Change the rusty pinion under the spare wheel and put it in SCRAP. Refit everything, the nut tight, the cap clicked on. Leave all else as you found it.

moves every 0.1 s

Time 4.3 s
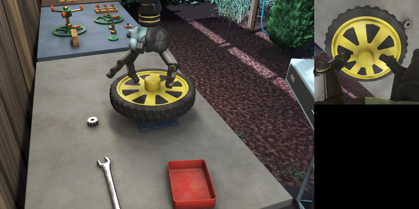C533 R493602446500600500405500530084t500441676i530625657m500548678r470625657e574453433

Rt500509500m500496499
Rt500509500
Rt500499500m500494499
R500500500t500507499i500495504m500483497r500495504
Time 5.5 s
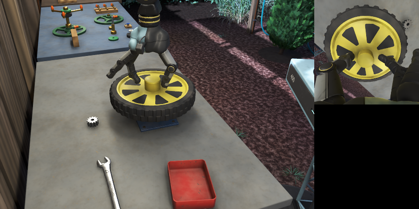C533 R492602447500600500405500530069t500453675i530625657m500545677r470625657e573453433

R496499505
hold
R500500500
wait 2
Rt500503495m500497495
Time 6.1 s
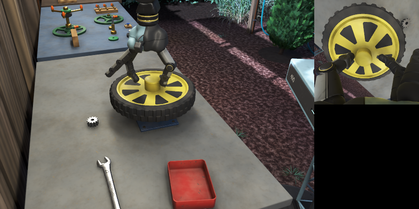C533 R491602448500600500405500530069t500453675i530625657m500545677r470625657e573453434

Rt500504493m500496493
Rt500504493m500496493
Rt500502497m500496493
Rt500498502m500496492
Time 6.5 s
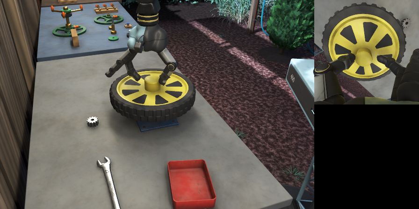C533 R491602448500600500405500530060t500456668i530625657m500540669r470625657e573453434

Rm500496492
Rt500498503m500496494
Rm500495497
Rm500495499
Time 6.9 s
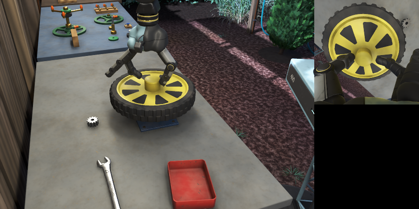C533 R491602448500600500405500530057t500454671i530625657m500534661r470625657e573453434

Rm500496499
Rm500495499
Rm500494499
Rm500495500
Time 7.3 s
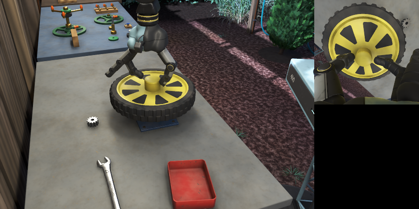C533 R491602448500600500405500530051t500454672i530625657m500529660r470625657e573453434

Rm500495500
Rm500495500
Rm500495500
Rm500495500
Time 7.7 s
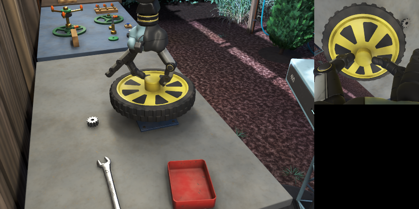C533 R491602448500600500405500530045t500454672i530625657m500523660r470625657e573453434

Rm500495500
Rm500495500
Rm500495500
Rm500495500
Rm500495500
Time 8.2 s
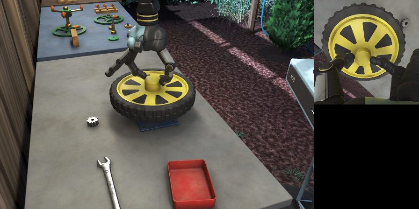C533 R491602448500600500405500530041t500453672i530625657m500518660r470625657e573453434

R501501500500500499500m500495500
Rm500494500
hold
Rm500494499
Rm500494499
hold
Rm500494499
Rm500494499
Rm500494499
hold
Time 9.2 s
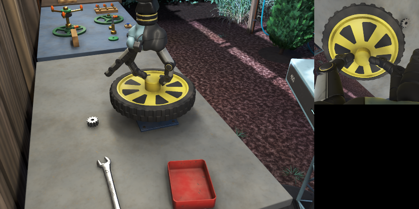C533 R491602448500600500405500530039t500453672i530625657m500515661r470625657e573453434

Rm500494499
hold
Rm500494499
hold
Rt500508497m500495497
Rt500513490i500498502m500494496r500498502
Rt500513487i500497503m500494497r500497503
Ri500496503r500496503
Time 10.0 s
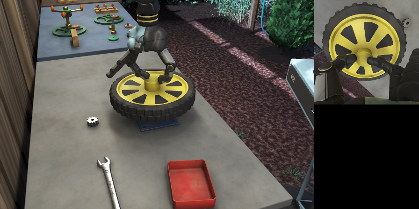C533 R492602448501600500405500530025t500462663i530623659m500510658r470623659e573453434

R499497500
R499494501t500504496i500498501m500499500r500498501
R499492501t500504497i500496503m500498500r500496503
R500491500t500503498i500495504r500495504
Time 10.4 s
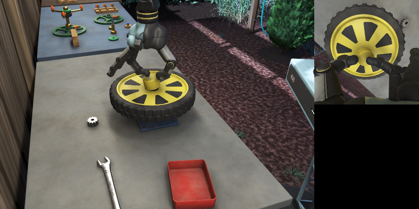C533 R491600448501600500405501530018t500466658i530619662m500508657r470619662e574453434

R500488500i500495504m500497499r500495504
R500485500t500502498i500496503m500497499r500496503
R496480502500501500500t500498500i500509493m500501503r500509493
R488475505500505500500t500499500m500500503
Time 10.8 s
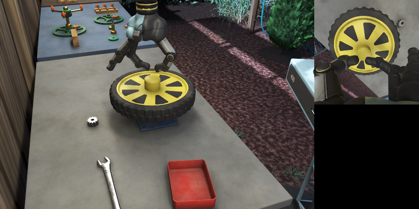C533 R490593449500600500405500531016t500467657i530619662m500506658r470619662e577451433

R475476511500510500500t500499501
R459485519500516500500
R448497525500522500500
R458504520501518500500
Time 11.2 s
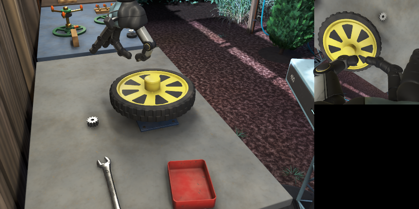C533 R474588456501600500415501553016t500467658i530625657m500506660r470625657e569455434

R480503509501509500500t500500502i500499501m500494497r500499501
Rt500506499i500496504m500485490r500496504
Rt500498500i500500499m500501501r500500499
Rt500499499i500501499r500501499
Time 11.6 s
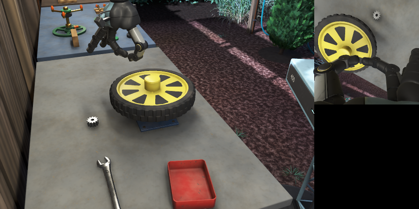C533 R472588457501600500418500557008t500468658i530622659m500499656r470622659e565458435

R500500500500500500500
hold
hold
hold
Rt500499502i500498501m500495496r500498501
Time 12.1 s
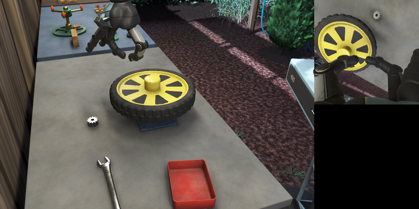C533 R472588457501600500418500557017t500466657i530625657m500506660r470625657e565458435

Rt500506500i500495504m500486490r500495504
Rt500512497i500493506m500479484r500493506
Rt500513495i500492506m500482487r500492506
Rt500495500i500504497m500512508r500504497
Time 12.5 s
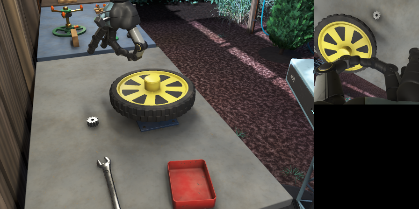C533 R472588457501600500418500557000t500472657i530617663m500492650r470617663e565458435

R506500498t500509501m500523510
R516500494t500506501m500523509
R526500491t500503500m500523504
R531500489t500495501m500517501
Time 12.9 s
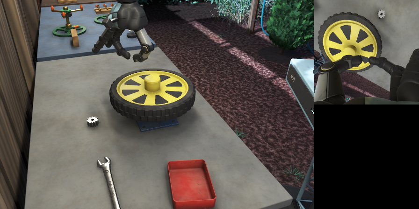C533 R479588455500600500418500557018t500476658i530625657m500518660r470625657e569455434

R532503489t500491500m500516500
R532505489t500488502m500514500
R529510491t500488504m500513504
R523515493499500500500t500487510m500512510
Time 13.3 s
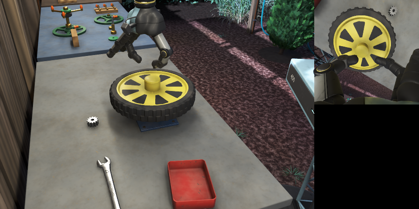C533 R491592451500600500418500557047t500464660i530625657m500535662r470625657e578451432

R515515495t500487514m500510514
Rt500490513m500509513
Rt500494508
Rt500497504m500502503
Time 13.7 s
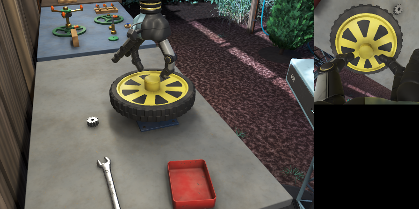C533 R493594450500600500418500557071t500452675i530625657m500546677r470625657e578450432

R500500500t500497502
Rt500501499
hold
hold
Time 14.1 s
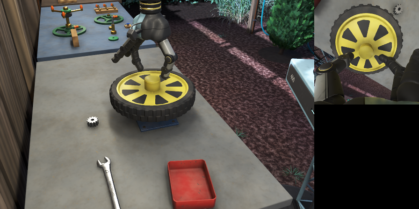C533 R493594449500600500418500557071t500451675i530625657m500546677r470625657e578450432

hold
hold
R501508500
R501516500501500500500
R501521499
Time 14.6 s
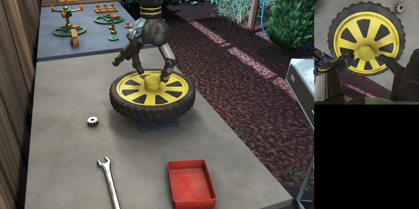C533 R494599449500600500418500557070t500453674i530625657m500546677r470625657e577451432

R500520499
R500517500
R500513501
R500507500
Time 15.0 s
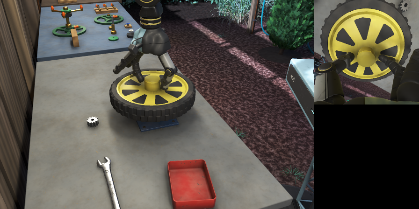C533 R494605449500600500418500557070t500453674i530625657m500546677r470625657e572454432

hold
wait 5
Rt500503495m500496495
Rt500505493m500495493
Rt500505493m500495493
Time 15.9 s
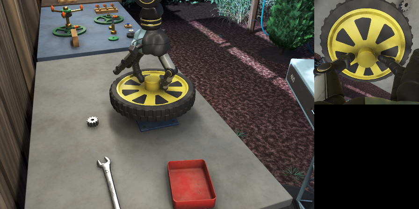C533 R494605449500600500418500557063t500455671i530625657m500542673r470625657e572454432

Rt500504492m500496492
Rt500503494m500496493
Rm500496492
Rt500501497m500496494
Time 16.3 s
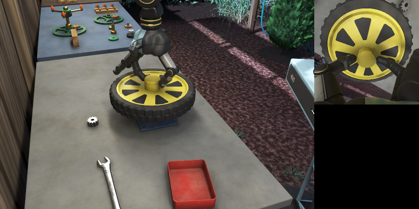C533 R494605449500600500418500557052t500461663i530625657m500536664r470625657e572454432

Rt500501497m500496497
Rt500502497m500495499
Rt500504500m500496499
Rt500508503i500496503m500486495r500496503
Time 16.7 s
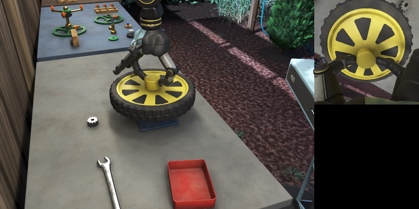C533 R494605449500600500418500557048t500462659i530625657m500533661r470625657e572454432

Rt500514500i500493506m500477489r500493506
Rt500517497i500492507m500475488r500492507
Rt500518494i500492506m500475489r500492506
R500498500t500519488i500492506r500492506
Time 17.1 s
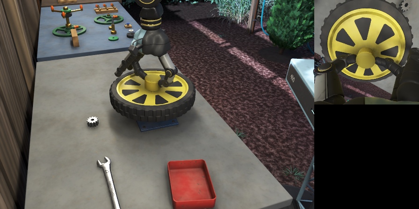C533 R494605449500600500418500557044t500463663i530617664m500530659r470617664e572454432

R500494500i500492506r500492506
R500491500i500492505r500492505
R500490500t500517491i500492505r500492505
R500489500
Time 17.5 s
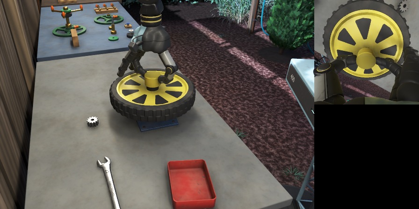C533 R494602449500600500418500557044t500464659i530607671m500531659r470607671e574453432

R500485500t500517493i500494503r500494503
R496480502500502500500
R489475505500505500500i500495503r500495503
R475477512500509500500i500495502r500495502
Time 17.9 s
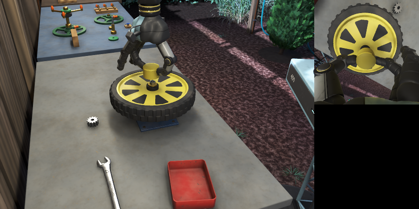C533 R492595450500600500419500559044t500464659i530601674m500531659r470601674e577451431

R459484519500514500500
R448496525500519500500
R444506526500522500500i500497501r500497501
R445514526500524501500
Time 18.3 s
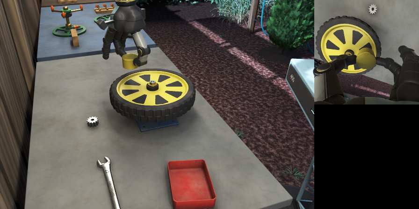C533 R473591459501600500436500577044t500464659i530597675m500531659r470597675e564458433

R447520524500525501500
R450528524501526501500
R453535522501526501500
R459542519501525501500
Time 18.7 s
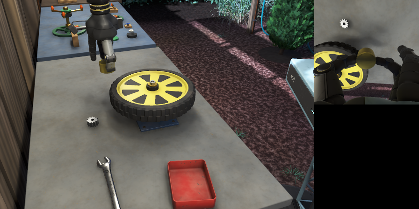C533 R453601469501600500468500595044t500464659i530595676m500531659r470595676e544473435

R465549516501523501500
R474553512501520502500
R484554508500518502500
R492546505500513502500
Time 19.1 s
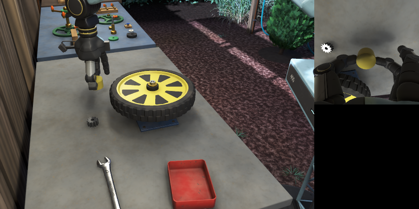C533 R441622474501600500497500600044t500464659i530595676m500531659r470595676e529490436

R497534502501507501500
R500522500
R501515499
R501510500500500501500
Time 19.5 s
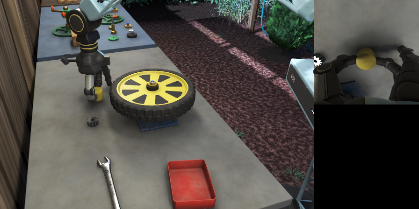C533 R440633475501600500503500600044t500464659i530595676m500531659r470595676e525496436

R500505500
hold
hold
hold
hold
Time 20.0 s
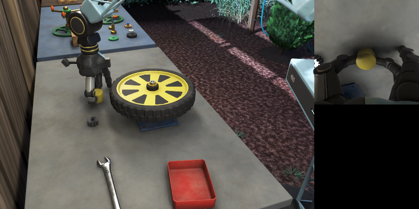C533 R440634475500600501503499600044t500464659i530595676m500531659r470595676e525497436

hold
R500501500
R500503500
hold
hold
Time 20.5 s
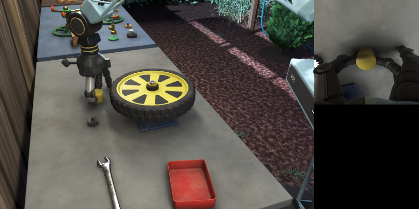C533 R440634475500600501503499600044t500464659i530595676m500531659r470595676e525497436

hold
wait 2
R500501500t500508497m500486495
R500500500t500500501m500499500
Rm500500501
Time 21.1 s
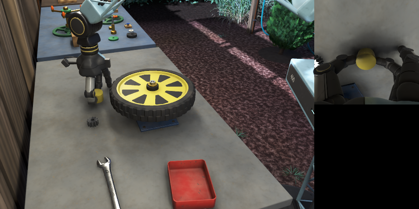C533 R440634475500600501503499600046t500463660i530595676m500532660r470595676e525497436

R500499500t500500501m500501500
Rt500500501
R500498500t500500502m500500499
R500493500t500494509i500502499m500504504r500502499
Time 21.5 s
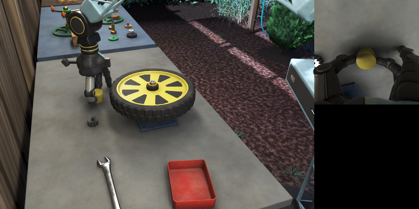C533 R440634475500600501503499600049t500461662i530595676m500534660r470595676e525497436

R500487500t500492512i500515492m500510514r500514492
R500482500t500494510i500517491m500511514r500517491
R501478500500501500500t500497504i500517490m500505508r500521487
R504469499500506500500t500498501i500515489r500517489
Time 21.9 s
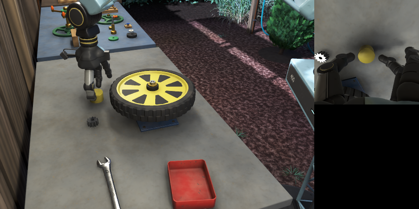C533 R441626475500600500504500600067t500454673i530612667m500544673r470614665e527493436

R509459496500513500500t500498499i500513490r500512491
R519453491500520500500t500498499i500510492r500508494
R529454487500524500500t500503497
R537459483500528500500r500503497
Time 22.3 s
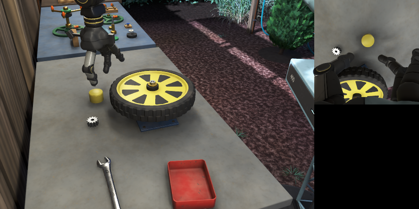C533 R449608471499600500533500595067t500453672i530623658m500543673r470623658e537481429

R543465480500530499500
R547472478500531499500i500501499
R550476477500531499500
R553481477500531499500
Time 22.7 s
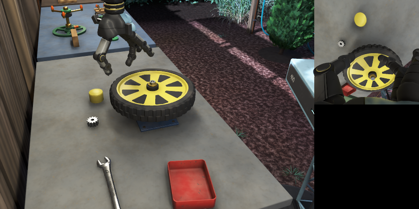C533 R468597461499600500570501572065t500455671i530624657m500543673r470625657e553466419

R553485476500530499500
R553491476500528499500
R551496477500524499500
R541503482500518499500
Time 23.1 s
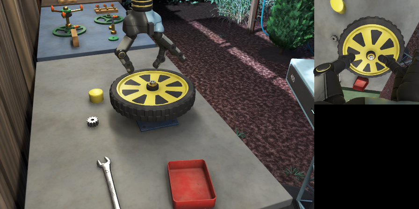C533 R489594452499600500591501541065t500455671i530625657m500543673r470625657e570456412

R529508487500512498500
R515508493500506498500
hold
hold
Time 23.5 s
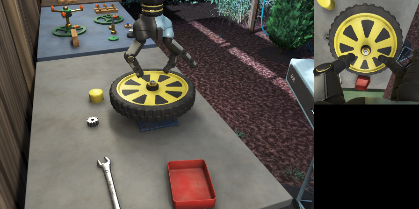C533 R495596449500600500594500534065t500455671i530625657m500543673r470625657e574454410

hold
hold
hold
hold
R500503500500489500500t500503495m500496495
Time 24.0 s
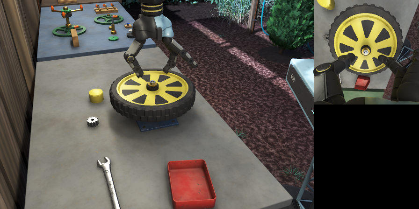C533 R495596449500600500594500534065t500455671i530625657m500543673r470625657e574454410

R500507500500477500500t500507489m500493489
R499509501500468500500t500510488m500490488
R499510501499467500500t500509491m500490492
R500513500499475500500t500506495m500490496
